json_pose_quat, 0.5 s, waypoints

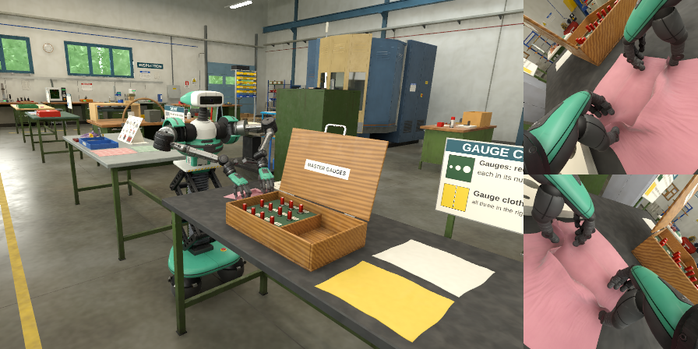R 601 -84 16, 1 1 -100, 92 40 2, 49, tips 14 16 125, 21 77 125, 5 84 125, -12 86 121, -27 84 111. L 593 75 14, 2 0 -100, -94 35 -2, 31, tips 16 -33 121, 21 -74 125, 4 -82 125, -12 -85 121, -27 -84 111. Base. Camera 1952 -1082 573, -74 62 -25, 64 77 3
{"right": {"position": [0.601, -0.084, 0.016], "rotation": [0.004, 0.548, 0.837, 0.007], "gripper": 0.049, "thumb": [0.014, 0.016, 0.125], "index": [0.021, 0.077, 0.125], "middle": [0.005, 0.084, 0.125], "ring": [-0.012, 0.086, 0.121], "little": [-0.027, 0.084, 0.111]}, "left": {"position": [0.593, 0.075, 0.014], "rotation": [0.010, -0.571, 0.821, -0.005], "gripper": 0.031, "thumb": [0.016, -0.033, 0.121], "index": [0.021, -0.074, 0.125], "middle": [0.004, -0.082, 0.125], "ring": [-0.012, -0.085, 0.121], "little": [-0.027, -0.084, 0.111]}, "base": [0.000, 0.000, 0.000]}

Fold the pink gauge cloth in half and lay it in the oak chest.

{"right": {"position": [0.604, -0.084, 0.012], "rotation": [0.002, 0.548, 0.836, 0.005], "gripper": 0.014, "thumb": [0.016, 0.035, 0.122], "index": [0.020, 0.062, 0.123], "middle": [0.005, 0.067, 0.124], "ring": [-0.012, 0.065, 0.121], "little": [-0.027, 0.067, 0.109]}, "left": {"position": [0.595, 0.075, 0.013], "rotation": [0.004, -0.571, 0.821, -0.003], "gripper": 0.017, "thumb": [0.016, -0.034, 0.122], "index": [0.021, -0.065, 0.124], "middle": [0.004, -0.068, 0.124], "ring": [-0.012, -0.066, 0.121], "little": [-0.028, -0.067, 0.109]}}
